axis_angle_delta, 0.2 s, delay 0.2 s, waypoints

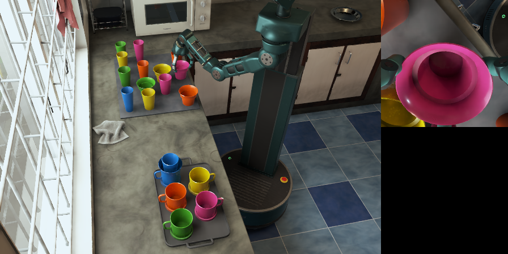R -47 -558 102, 0 0 -100, 55 84 0, 91, tips 0 -57 152, 45 26 152, -45 26 152. Base. Camera 1561 351 1375, -64 -33 -69, -47 88 1

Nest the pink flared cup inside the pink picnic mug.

position: 2.4 -0.3 8.8; gripper: 7.6; thumb: 0.0 1.0 -0.1; index: -1.3 -0.7 -0.2; middle: 1.3 -0.7 -0.2
base: 0.0 0.0 -0.1
